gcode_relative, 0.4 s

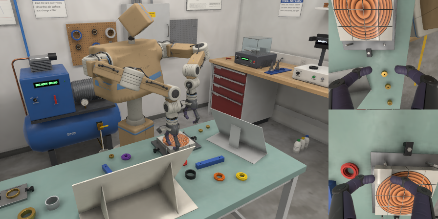R 421 -121 42, 0 0 -100, -94 35 0, 31, tips 0 -25 130, 0 22 131. L 385 98 98, 0 0 -100, -95 31 0, 47, tips 0 32 130, 0 -31 131. Base. Camera 1073 -913 728, -60 68 -41, 75 66 -1

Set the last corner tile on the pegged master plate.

T1 G91 G1 X-0.3 Y0.6 Z-4.5 A0.0 B0.0 C0.0 S16.0
T1 M100 (thumb) 0.0 1.0 -0.2
T1 M100 (index) 0.0 -1.1 -0.2
T2 G91 G1 X0.0 Y0.0 Z0.0 A0.0 B0.0 C0.0 S46.8
